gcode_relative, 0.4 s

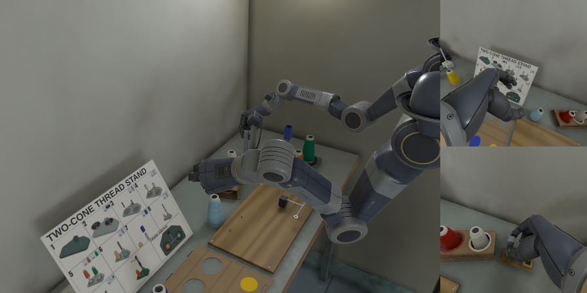R 691 -212 120, -1 47 -89, 100 2 0, 2, tips 16 33 124, 20 57 125, 6 43 73, -10 41 64, -21 39 58. L 501 300 321, 42 -56 -71, -80 -60 0, 57, tips 15 -10 124, 24 -83 126, 6 -83 125, -10 -40 66, -22 -39 59. Base. Camera 78 919 865, 47 -71 -53, -84 -54 -2

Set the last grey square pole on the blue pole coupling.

T1 G91 G1 X0.2 Y0.5 Z5.4 A0.0 B0.0 C0.0 S0.0
T1 M100 (thumb) 2.1 7.0 -3.3
T1 M100 (index) 1.1 -6.1 -3.8
T1 M100 (middle) 0.0 0.1 -2.7
T1 M100 (ring) 0.1 -0.1 -2.5
T1 M100 (little) 0.7 1.0 -1.3
T2 G91 G1 X0.0 Y0.0 Z0.0 A0.0 B0.0 C0.0 S57.6
